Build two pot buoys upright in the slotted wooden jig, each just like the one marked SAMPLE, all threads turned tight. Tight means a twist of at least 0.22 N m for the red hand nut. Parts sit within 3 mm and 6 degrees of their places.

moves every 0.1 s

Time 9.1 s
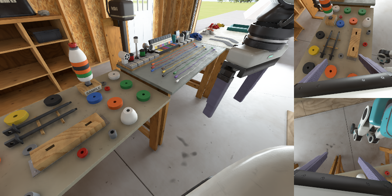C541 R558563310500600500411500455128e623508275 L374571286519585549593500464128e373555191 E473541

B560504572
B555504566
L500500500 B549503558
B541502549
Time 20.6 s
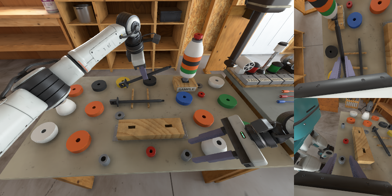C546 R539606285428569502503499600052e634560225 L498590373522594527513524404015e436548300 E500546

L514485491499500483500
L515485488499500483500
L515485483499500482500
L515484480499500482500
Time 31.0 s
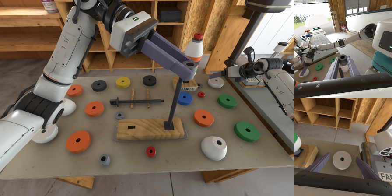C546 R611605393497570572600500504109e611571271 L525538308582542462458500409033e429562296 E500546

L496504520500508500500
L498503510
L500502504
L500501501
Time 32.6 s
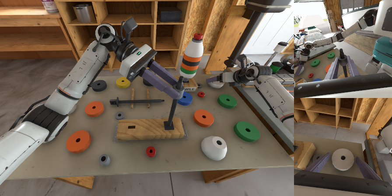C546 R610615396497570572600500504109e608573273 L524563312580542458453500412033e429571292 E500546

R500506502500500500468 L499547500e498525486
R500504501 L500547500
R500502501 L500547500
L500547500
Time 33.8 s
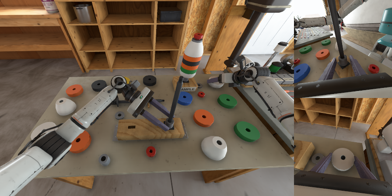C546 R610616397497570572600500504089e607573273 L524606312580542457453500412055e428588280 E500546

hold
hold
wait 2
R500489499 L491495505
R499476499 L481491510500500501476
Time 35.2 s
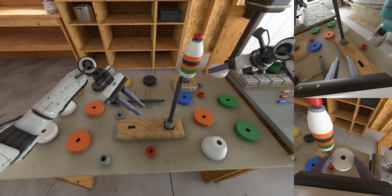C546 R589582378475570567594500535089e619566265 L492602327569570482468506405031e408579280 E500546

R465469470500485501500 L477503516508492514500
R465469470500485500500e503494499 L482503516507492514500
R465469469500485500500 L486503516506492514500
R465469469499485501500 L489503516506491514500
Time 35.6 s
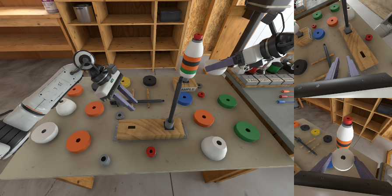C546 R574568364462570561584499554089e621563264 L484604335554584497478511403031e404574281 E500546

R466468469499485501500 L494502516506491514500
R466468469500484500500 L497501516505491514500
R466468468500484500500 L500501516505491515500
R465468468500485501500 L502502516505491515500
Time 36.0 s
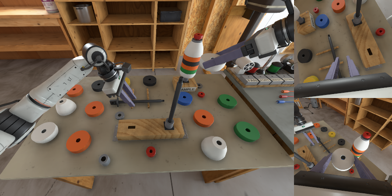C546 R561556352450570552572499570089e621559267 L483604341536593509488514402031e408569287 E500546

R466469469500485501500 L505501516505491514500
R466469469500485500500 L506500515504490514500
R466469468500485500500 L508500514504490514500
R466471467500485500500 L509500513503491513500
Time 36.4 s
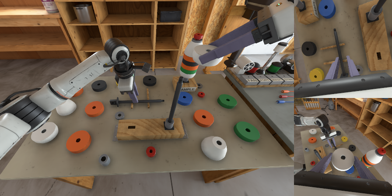C546 R544541336439570538552499585089e617553274 L486605348511598519500519402031e419563293 E500546

R465478465499485501500 L508500511502493511500
R463487463499485501500 L506499508502495509500
R463496464500485500500 L503499504502497505500
R465502466500486500500e484505513 L501500501
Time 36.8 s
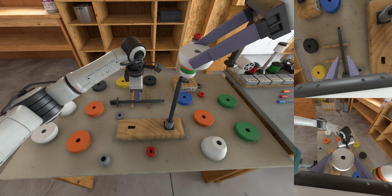C546 R529536320432570524532499595089e612550280 L488605351498598522504522403031e429559297 E500546

R471504472500489500500e487507510
R480504480500492501500
R490502490
R497500497499498500500
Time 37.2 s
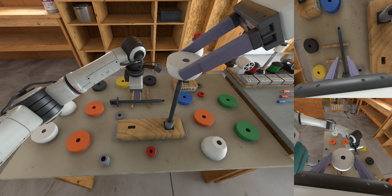C546 R521537313430569517523500597089e608552283 L488604351499598522504522403031e429559297 E500546

hold
R500500500500500500500
hold
hold
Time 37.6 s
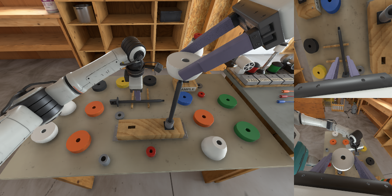C546 R521537313430570516522500597089e607552284 L488604351499598522504522403031e429559297 E500546

R501506502 L500506502
R501513503 L500512503
R500518502 L500514503
R500519500 L500514503
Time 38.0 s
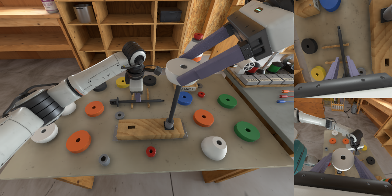C546 R521543313430569516522500597089e609555282 L488609352499598522504522403031e429560296 E500546

R500523499 L500516503
R500528500 L500517504e503510497
R500535500 L500515504
R500542500 L500512503
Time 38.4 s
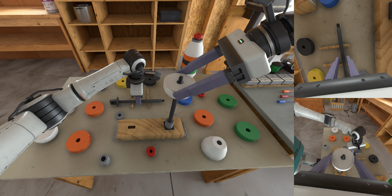C546 R521557313430569516522500597089e611563276 L488616354499598522504522403031e430564295 E500546

R500547500 L500510502
R500548500 L500509502500500500470
R500547500 L500506501
R501547500
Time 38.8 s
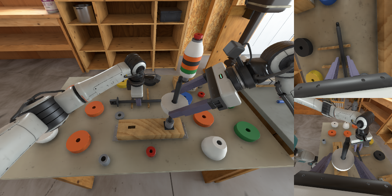C546 R521578313430569516522500597089e615574265 L488619354499598522504522402031e430565295 E500546

R501544500 L500500500
R500540500
R500531500e499513485
R500520500500501500522
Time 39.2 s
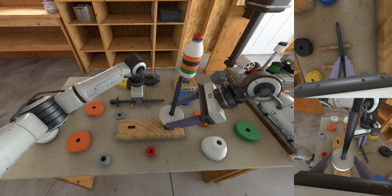C546 R521593313430569516522500597089e616580256 L488619354499598522504522403015e430565295 E500546

R500510500
hold
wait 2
L500500500
hold
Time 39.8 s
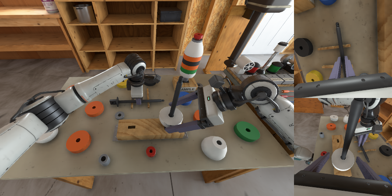C546 R521595313430569517523500597111e616581254 L488619354499598522504522403015e430565295 E500546

hold
R508492498 L500488500
R517485496500500500497 L500475500500500499500
R527480495 L500461501500500498500
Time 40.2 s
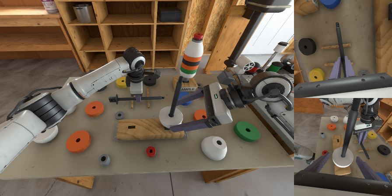C546 R526591312430569517523500597111e618579253 L488612354500598522505522403015e430563296 E500546

R535481495 L500455502499501495500
R542491496 L500460503498501490500
R546502497500501500500 L499471505498501485500
R548509499500502500500e517485465 L499479507499501482500
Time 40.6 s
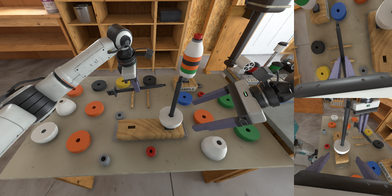C546 R545588311430569518524500597108e628570242 L488596356517596520507519402015e425557297 E500546

R549512499499502499500e512488468 L499483507499501481500
R549513499e508491472 L499484506499501482500
R549513500500501500500e504496476 L499484505499500482500
R549514500500502500500e501502480 L500484502499500482500
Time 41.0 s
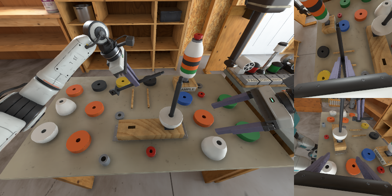C546 R567593311430569519527500596108e632567229 L488589359544588518511515402015e417561294 E500546

R548514499500502499500 L499484499500500482500
R549514499500502499500 L499483495500500481500e485519486
R549514500499502499500 L499483490500500481500
R549514500499502499500 L499483486500500482500
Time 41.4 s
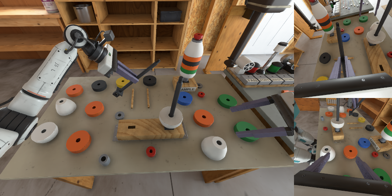C546 R588599311431569521529500596108e631568223 L487582356567572519515512402015e410568288 E500546

R548514500 L499483482500499482500
R547514499500502500500 L499482477500499481500
R544513500 L499482473500500481500
R536511500499502499500 L499481468500500481500
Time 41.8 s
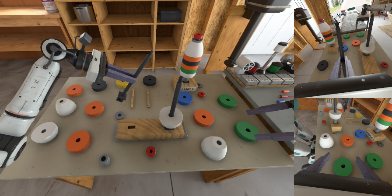C546 R608604311431569523531500595108e632567223 L487574345584551520519508402015e402578277 E500546

R526508500 L499481465501499482500
R514505499 L498481461501499482500
L498481459501499481500e493529457
L498481459501499481500
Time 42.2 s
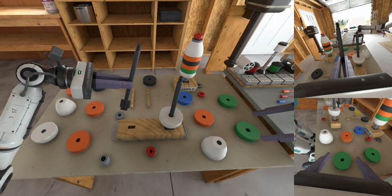C546 R613605310432569523532500595108e632566225 L486565328594525524523504403015e396590259 E500546

L498483459501499481500
L498493462502499483500
L498506468502499485500
L499516480501500490500
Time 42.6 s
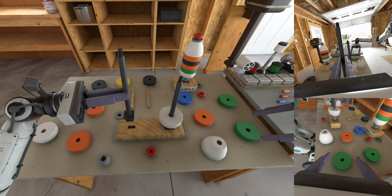C546 R613605310432570523532500595108e632566225 L485564313597502526526500403015e398601237 E500546

L500521492500500496500
L500515498
hold
hold
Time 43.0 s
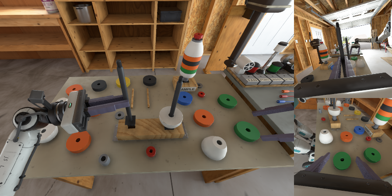C546 R613606310432570523532500595108e632566225 L485569312597500526526500403015e401603230 E500546

hold
R498509501 L500505501
R496518502 L500511501
R494524502 L501514501
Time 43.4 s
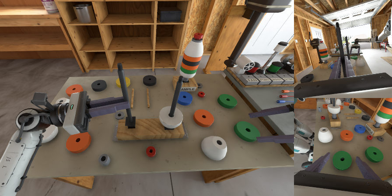C546 R612611311432570523532500595108e632567225 L485572312597500526526500403015e401604229 E500546

R494525502 L501515500
R495521502 L500517500500500501500
R497516502500500500469 L500519500
R498509501 L500517500
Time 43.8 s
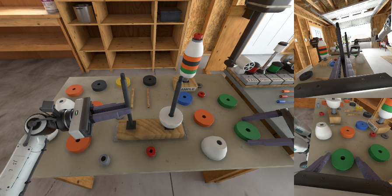C546 R610619312432570523532500595108e630571226 L485579312597501526526500403015e403605226 E500546

L500513500
L500507500
hold
hold
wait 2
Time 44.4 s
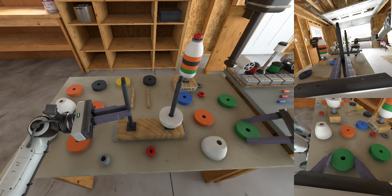C546 R610619312432570523532500595089e630571226 L485582312597500526526500403015e404605225 E500546

R500488500 L500502500500500500521
R499475501
R495464505
R489458510
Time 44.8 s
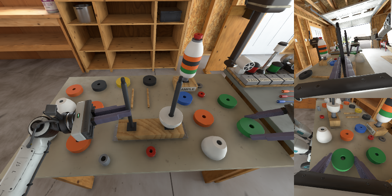C546 R609610313432570523532500595089e631568226 L485582312597500526526500403015e404606225 E500546

R481458518
R473462524 L498500500
R469465528e499495526 L488500498
R468467529 L476501493499501501516
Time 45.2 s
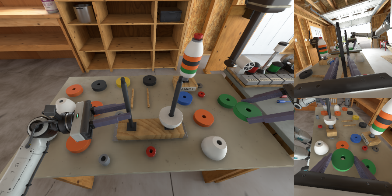C546 R598593322432570522532501595089e633562234 L483582311597500526526500403036e403605224 E500546

R467467529 L469505486499503504500e485490489
R467466526 L468511480498506508500e480487490
R465464521 L475516476498509511500
R464463515 L483519475498511514500
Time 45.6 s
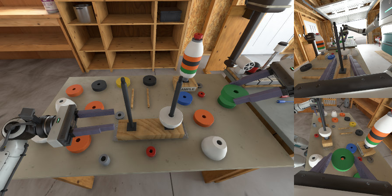C546 R583578333432570522532501595089e629562249 L470587303598512518518500402052e395600220 E500546

R463462506 L487521476498512515500
R463462498 L487521475499512515500
R464463490 L486521475499512515500
R465464483 L486521475500512515500
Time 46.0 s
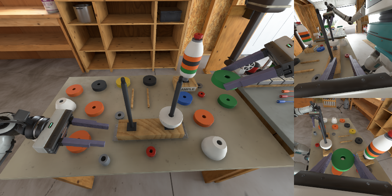C546 R569564333433570523532500595089e626559258 L465594294595531503503500400052e386592221 E500546

R467465477 L486520476501512515500
R468466473 L487519478501511514500
R468466472 L489515482501509512500
R467468472 L492512487501507509500
